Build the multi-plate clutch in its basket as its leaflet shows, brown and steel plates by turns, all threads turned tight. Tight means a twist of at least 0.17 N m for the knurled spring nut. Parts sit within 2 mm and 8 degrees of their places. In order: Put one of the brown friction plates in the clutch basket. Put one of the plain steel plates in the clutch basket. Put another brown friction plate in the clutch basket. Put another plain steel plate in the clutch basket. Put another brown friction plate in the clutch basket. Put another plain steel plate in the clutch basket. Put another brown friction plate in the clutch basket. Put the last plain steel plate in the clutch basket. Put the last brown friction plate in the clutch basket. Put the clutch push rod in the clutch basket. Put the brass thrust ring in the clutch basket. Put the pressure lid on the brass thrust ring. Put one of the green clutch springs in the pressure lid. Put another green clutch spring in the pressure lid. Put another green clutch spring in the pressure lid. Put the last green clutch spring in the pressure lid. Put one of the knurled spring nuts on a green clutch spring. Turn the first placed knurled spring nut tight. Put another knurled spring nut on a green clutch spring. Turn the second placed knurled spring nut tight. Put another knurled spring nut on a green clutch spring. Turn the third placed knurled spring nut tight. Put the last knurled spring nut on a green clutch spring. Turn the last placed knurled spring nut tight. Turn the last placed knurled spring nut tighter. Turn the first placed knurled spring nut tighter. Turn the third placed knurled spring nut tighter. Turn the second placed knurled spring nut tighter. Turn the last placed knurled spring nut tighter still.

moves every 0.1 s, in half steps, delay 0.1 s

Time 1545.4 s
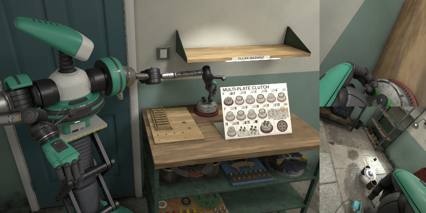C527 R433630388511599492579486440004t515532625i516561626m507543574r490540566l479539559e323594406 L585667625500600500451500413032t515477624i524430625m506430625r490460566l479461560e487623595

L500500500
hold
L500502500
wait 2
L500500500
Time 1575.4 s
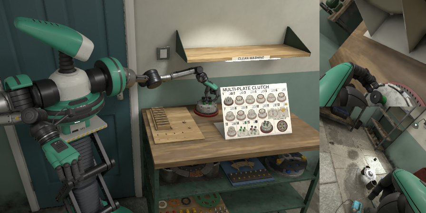C527 R433630388511599492579486440004t515532625i516561626m507543574r490540566l479539559e323595406 L584673624500600500401500517027t515474624i524432625m507432626r490460566l478461559e486626594

L496476502500492500500
L488482512500468500500
L477486523500436500500
L467492532500414500500
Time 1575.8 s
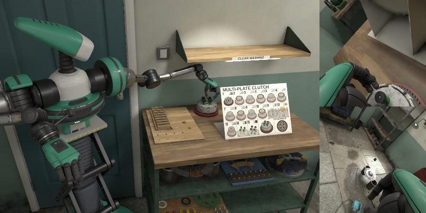C527 R433630388511599492579486440004t515532625i516561626m507543574r490540566l479539559e323594406 L584669625500600500400500507027t515474624i524432625m507432626r490460566l478460559e483628596

L464496532500404500500
L467500532500408500500e473512510
L472506527501418498500
L481512519502444501500
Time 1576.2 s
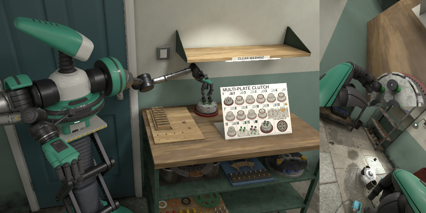C527 R432630388511599492579486440004t515532625i516561626m507543574r490540566l479539559e323594406 L576668632500600500416500446027t515474624i524432625m507432626r490460566l478460559e474634600

L489518510502472501500
L495518504
L499518502499500502500
L500514500499504502500
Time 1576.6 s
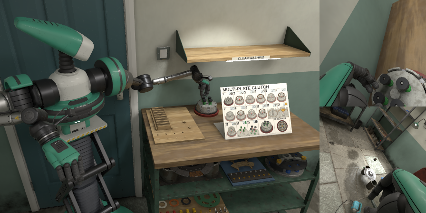C527 R433630388511599492579486440004t515532625i516561626m507543574r490540566l479539559e323594406 L574671635500600501433501426027t515474624i524432625m507432626r490460566l478460559e474636599

L500510500500506500500
L500506500
L500502500
hold
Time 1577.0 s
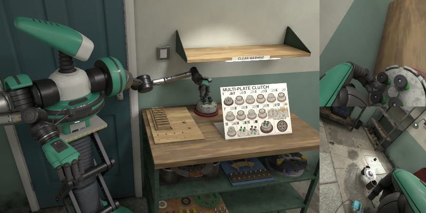C527 R433630388511599492579486440004t515532625i516561626m507543574r490540566l479539559e323594406 L574673635500600500431500428027t515474624i524432625m507432626r490460566l478460559e473636599

hold
hold
hold
L500502500
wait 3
Lt500496500i500504500m500505500
Lt500495500i500505500m500506500
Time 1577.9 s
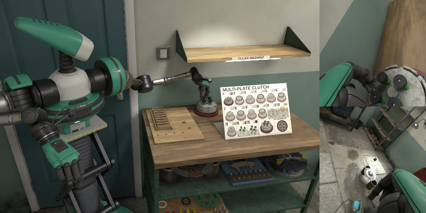C527 R433630388511599492579486440004t515532625i516561626m507543574r490540566l479539559e323594406 L574674635500600500431500428027t515474624i524432625m507432626r490460566l478460559e473636599

Lt500495500i500505500m500506500
Lt500501500i500506500m500506500
Lt500501500i500506500m500501500
L497500501t501488497i499505498m499506497
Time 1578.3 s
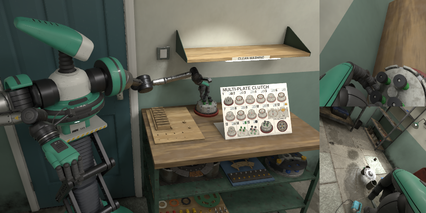C527 R433630388511599492579486440004t515532625i516561626m507543574r490540566l479539559e323594406 L574674635500600500431500428019t515472625i524438626m507437626r490460566l478460559e473636599

Lt503471490i498511495m499513493r500500497l501500498
L498500499t505462483i497516493m499518491
Lt503470487i497514494m499514493r500500497l501500497
Lt503472489i497513495r500500497
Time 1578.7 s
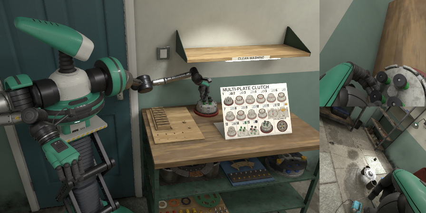C527 R433630388511599492579486440004t515532625i516561626m507543574r490540566l479539559e323594406 L574674635500600500431500428015t515469624i525439625m506439625r490460564l479460558e473636599

Lt503472488i496514494l500500498
Lt505468486i496516494m500516492r500500497l500500498
Lt505464483i496518493m500518491l500500498
L499498502500506500500t506462481i497519492m500519490r500499497l500499498
L499498502500522500500l500499498
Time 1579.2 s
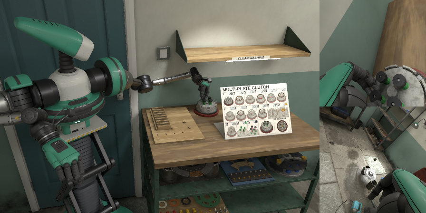C527 R433630388511599492579486440004t515532625i516561626m507543574r490540566l479539559e323594406 L574674635500600500430500428014t514469624i523439625m504439625r490460559l479460554e473636599

L499498502500538500500r500499498l500499498
L501498503500546500500i496519492r500499498l500499498
L501498503500550500500
L501498503498550499500
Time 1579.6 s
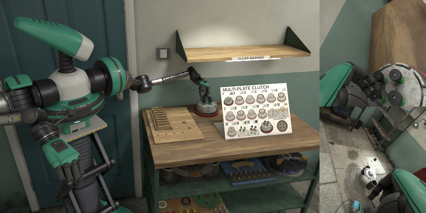C527 R433630388511599492579486440004t515532625i516561626m507543574r490540566l479539559e323594406 L573674635500600500414500449012t518468624i524440625m503442624r490458557l478459552e471637600

L502498501498548499500t499463481i496520491m502516492r499498499
L500498500500548500500t497464482m502514492
L500498500500550500500t495466483m503513493
L500498500500550500500t495464481i497522490m503514492
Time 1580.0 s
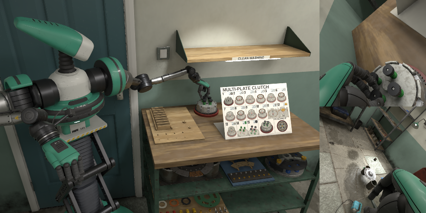C527 R433630388511599492579486440004t515532625i516561626m507543574r490540566l479539559e323594406 L573674635500600500402500482011t521467623i523438625m502443624r490457556l478458551e472635601

L501498498500542500500
L501498498500526500500t494464482i495521491
hold
hold
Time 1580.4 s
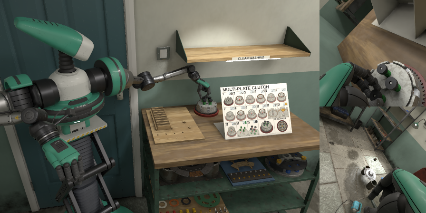C527 R433630388511599492579486440004t515532625i516561626m507543574r490540566l479539559e323594406 L573674635500600500400500507011t519467624i524439625m502442624r490457556l478458551e476632600

hold
Lt497476490i499514495m503513494
Lt499494498i500504499m501503499
Lt500501500i500499500m499500500
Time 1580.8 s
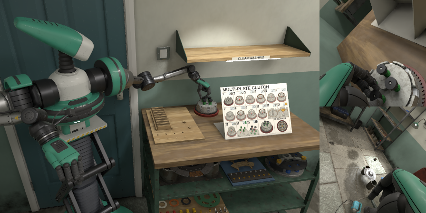C527 R432630388511599492579486440004t515532625i516561626m507543574r490540566l479539559e323594406 L573674635500600500400500507012t519468624i524439625m503442625r490457556l478458551e476632600

Lt499501500i499498500m499499500
Lt499501500i499498500m500498500
Lt499501500i499498500m500497500
Lt498504500i500495500m500493500r500501502l500501501
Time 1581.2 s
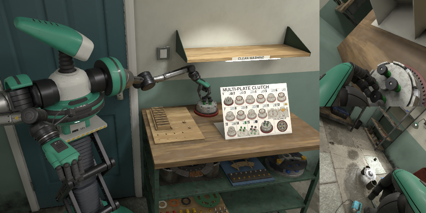C527 R433630388511599492579486440004t515532625i516561626m507543574r490540566l479539559e323594406 L574674635500600500400500507017t520471624i523436625m502440625r490457556l478458551e476632600

Lt496505500m501492500r501504504l500501503
Lt496503500i501498500m504491501r500501505
Lm504492501r500501503l501501506
L501502498500500500500r500499504
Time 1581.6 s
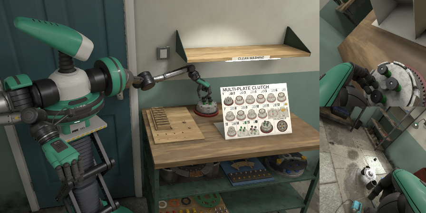C527 R432630388511599492579486440004t515532625i516561626m507543574r490540566l479539559e323594406 L573673635500600500400500507027t516475624i523432625m504434624r490459560l478460554e476632600

Lt500499500m504494501l500500503
Lm504494502r500500503l500500502
Lm504494502
Lr500500502
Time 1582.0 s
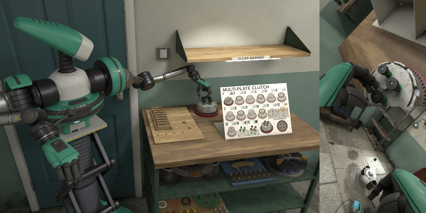C527 R432630388511599492579486440004t515532625i516561626m507543574r490540566l479539559e323594406 L573673635501600500400501506027t515474624i524432625m507433624r490459564l478460559e476632600

L501502498m502494502r500500501l501501501
L501494498499498502500r500501501
L501488498499488502500m501494503r500501501
L501488498500464500500
L500494500500438500500
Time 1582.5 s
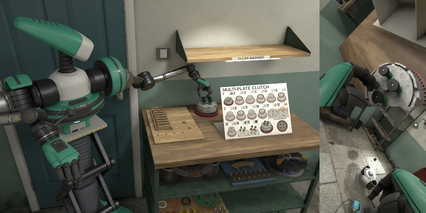C527 R432630388511599492579486440004t515532625i516561626m507543574r490540566l479539559e323594406 L574672635500600500400500503028t515474624i524432625m509429626r490460566l479461560e475632600

L500496500502416501500m498500500e477514507
L500500500502406501500m497504499
L501504498501406498500m498505498
L503506499499420497500
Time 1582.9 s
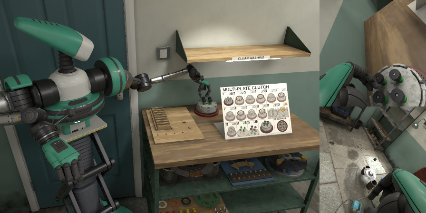C527 R432630388511599492579486440004t515532625i516561626m507543574r490540566l479539559e323595406 L573671635499600500413499450029t515474624i524432625m507429627r490460566l479461560e471635601

L503510499
L500514500500490500500
hold
hold
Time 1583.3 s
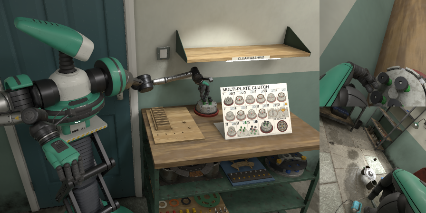C527 R433630388511599492579486440004t515532625i516561626m507543574r490540566l479539559e323594406 L574674635500600500435500424027t515474624i524432625m507432625r490460566l479461560e474635599

hold
hold
Lt500497500i500504500m500504500
Lt500496500i500505500m500505500
Li500505500m500505500
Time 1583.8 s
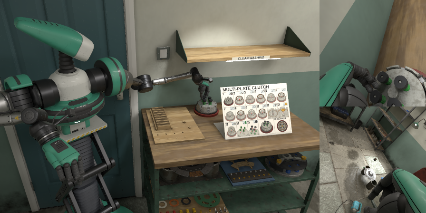C527 R433630388511599492579486440004t515532625i516561626m507543574r490540566l479539559e323595406 L574674635500600500435500424025t515473624i524433625m507433625r490460566l479461560e474636599

Lt500496500i500505500m500505500
Lt499501500i500505500m499500500
Lt500491498i499505499m499505498r500500499l500500499
Lt502475491i498511495m499512494r500500497l500500498
Lt503471488i498513494m499514493l501500497
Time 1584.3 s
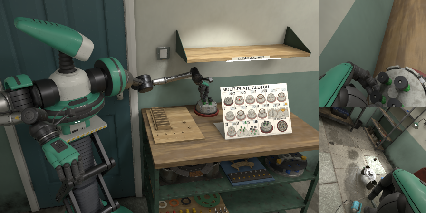C527 R433630388511599492579486440004t515532625i516561626m507543574r490540566l479539559e323595406 L574674635500600500435500424018t515471624i524439626m506437625r490460566l479461560e474636599

Lt503471489i498514495m500515494r500500497
Lm500514494r500500497l501499497
Li497514495r500500497
Lt502471488m499515493r500500497l500500498
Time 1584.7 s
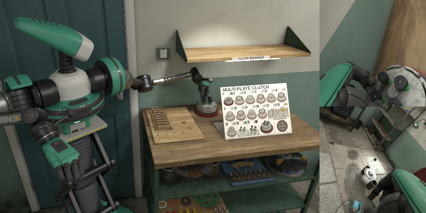C527 R433630388511599492579486440004t515532625i516561626m507543574r490540566l479539559e323595406 L574674635500600500435500424015t516469624i525440625m507438625r490460562l479461556e474636599

Lr500500497l500500498
L500500500500506500500
L500500500500524500500r500499498l500499498
L500500500500538500500
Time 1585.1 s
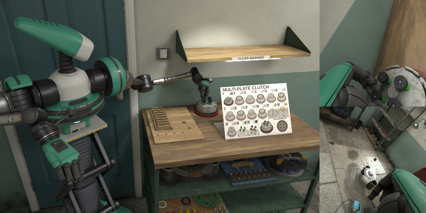C527 R433630388511599492579486440004t515532625i516561626m507543574r490540566l479539559e323595406 L574674635500600500434500425015t516469624i524440625m506438625r490460559l479461554e473636599

L499500502500546500500t502470487i497515494l500499498
L500500500500546500500t501469487r499499499
L500500500500546500500t500466484i496518493m499516493l500499499
L500498500499546502500t499462481i496520491m499517492r500499499
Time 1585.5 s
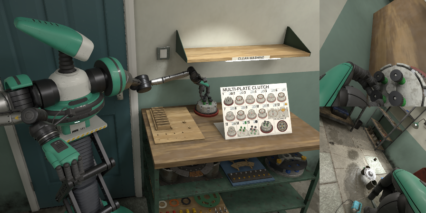C527 R433630388511599492579486440004t515532625i516561626m507543574r490540566l479539559e323595406 L574674635500600500415500448014t520469624i524439625m506440624r490459557l478459552e471636601

L500500500499548502500t497462481i497521491r500499499e501484505
L498500499500548500500r500498499
L498498499500548500500t495463481m499515492
L500498500500542500500t494464481i494517492m499517491
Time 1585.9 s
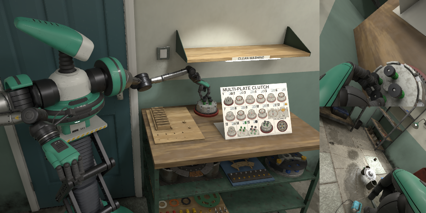C527 R433630388511599492579486440004t515532625i516561626m507543574r490540566l479539559e323594406 L574674635500600500402500479011t522467624i527442625m506440625r490458556l478459551e471634602

L500498500500524500500
hold
Lt492466482i495517492m502518491
hold
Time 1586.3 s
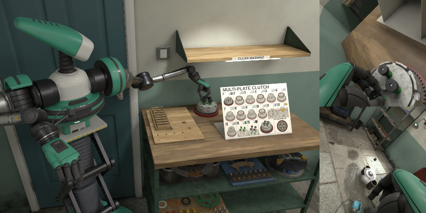C527 R433630388511599492579486440004t515532625i516561626m507543574r490540566l479539559e323594406 L573674634500600500400500498009t522466623i525442625m503440624r490457556l478459551e474632601

Lt497477490i497512495m500513494
L498500499500502500500t497493498i499504499m497505498
L498500499t499499500i500501500m496500500
Lt499500500i500499500m498499500
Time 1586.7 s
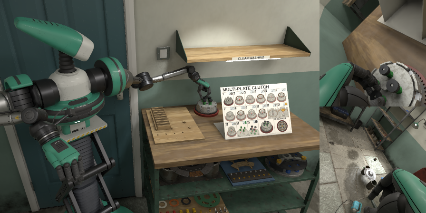C527 R433630388511599492579486440004t515532625i516561626m507543574r490540566l479539559e323594406 L574674635501600500400501497012t524467623i525441625m506440625r490457556l478459551e473633601

Lt499501499i500499499m499498499
Lt499501499i500498499m499498499
Lt497504500i499495500m500495500r500501502l500501501
Lt493504501i498494501m501494501r500504504l501503503
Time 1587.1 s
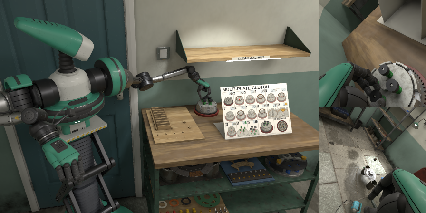C527 R433630388511599492579486440004t515532625i516561626m507543574r490540566l479539559e323594406 L573674635501600500400501498016t523469623i526439624m503438624r490457556l478459551e473633601

Lt491504501m502493501r500501505l501502505
Lt495501501i499499501m503494501r500501503l500501503
Lm503495501r500500502l500500502
Lr500500502l500500502
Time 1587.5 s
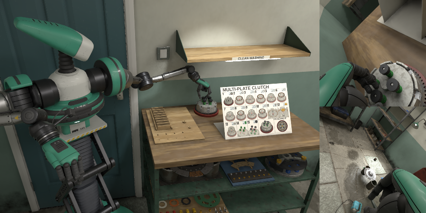C527 R432630388511599492579486440004t515532625i516561626m507543574r490540566l479539559e323594406 L573674635501600500400501498025t516473624i524433625m505433625r490459560l479461555e473632601

Lm502496501r500500502
L501500498m502496501r500500502l501500502
L501492498499498502500r500500502l501500502
L502486497499486502500r500500502
L503486499500456500500r500500502l500500501
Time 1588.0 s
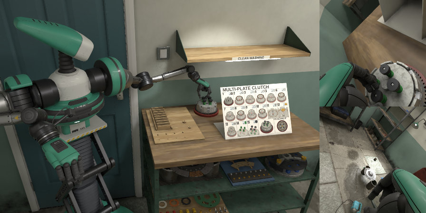C527 R432630388511599492579486440004t515532625i516561626m507543574r490540566l479539559e323594406 L573673635500600500400500497026t515473625i524434626m508431625r490459564l479461558e473632601

L500492500500428500500m499503500
L500494500500412500500m498504500
L500500500500406500500
L503506499501402498500
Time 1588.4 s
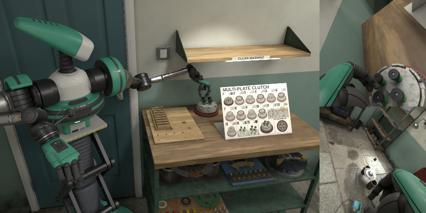C527 R433630388511599492579486440004t515532625i516561626m507543574r490540566l479539559e323594406 L573671635500600500407500462026t515473625i524434626m508430626r490459566l479461559e471634602

L503510499502402501500
L501510498502402501500m500501500e561468472
L501506498500410500500e568458468
L500502500500430500500
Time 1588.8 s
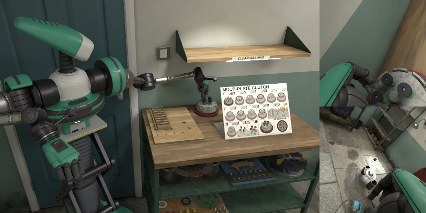C527 R433630388511599492579486440004t515532625i516561626m507543574r490540566l479539559e323594406 L574673635500600500461500408025t515473625i524434626m506433626r490459566l479461559e479632598

L500502500500448500500
L501502498500456500500
L500502500500460500500
L499498502500474500500
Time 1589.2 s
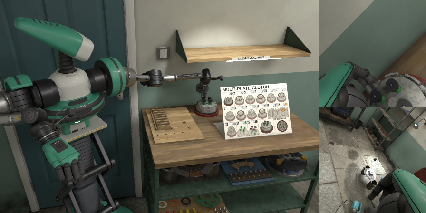C527 R433630388511599492579486440004t515532625i516561626m507543574r490540566l479539559e323595406 L574674635500600500504500400023t515472624i524434626m506434626r490459566l479461559e490624591

L499498502502492501500
hold
hold
hold
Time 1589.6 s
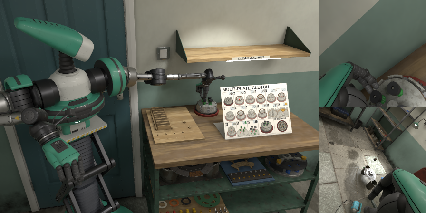C527 R433630388511599492579486440004t515532625i516561626m507543574r490540566l479539559e323595406 L574674635500600501515501401024t515473625i524434626m506434626r490459566l479461559e494621587

hold
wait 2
Lt500495500i500507500m500506500
hold
Lt500497500i500508500m500506500
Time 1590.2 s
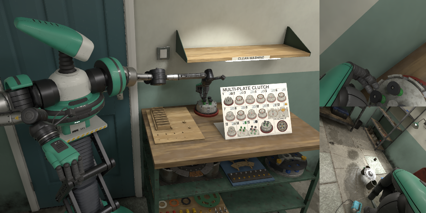C527 R433630388511599492579486440004t515532625i516561626m507543574r490540566l479539559e323595406 L574674635500600500515500401022t515472625i524435626m506435626r490459566l479461559e494621587

Lt500493498i499505498m500504498
Lt502476492i497512495m499510495r500500498l500499498
Lt504463483i496519492m499517491r500500497l501500497
Lt506459479i496521491m499519490l501499497
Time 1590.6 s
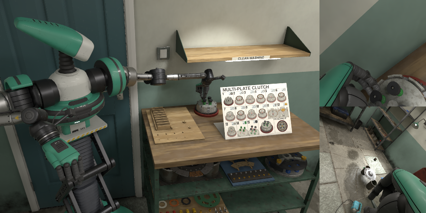C527 R433630388511599492579486440004t515532625i516561626m507543574r490540566l479539559e323595406 L574674635500600500515500401016t514470624i524439626m506439625r490459564l478461558e494621587

Li496522491m499520490r500500497l501499497
L499498502i496523490r500500497
Lt507461480l500500498
Li500525489m506516491r500500497l500500498
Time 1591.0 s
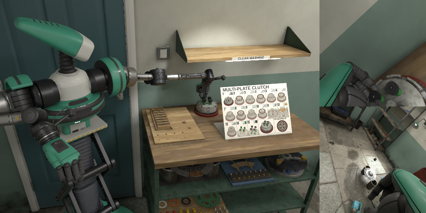C527 R433630388511599492579486440004t515532625i516561626m507543574r490540566l479539559e323595406 L574674635500600501514501401014t515468624i518437626m500442624r490459561l479460555e494621587

L497500498498508499500
L501500498498524499500t502461480i501526489m503515492r500499497l500499498
L506500501500538500500i495523490m498517491e459532529
L506500501500544500500
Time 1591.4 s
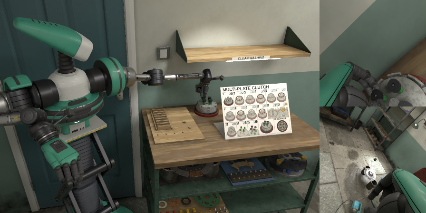C527 R432630388511599492579486440004t515532625i516561626m507543574r490540566l479539559e323595406 L573674635500600500504500400014t520468624i523438626m506441625r490459558l479459552e491623590

L504498500500546500500t497461480m500515492r499499499l500499499
L504498500501546498500
L506498501501540498500
L507498500501524498500
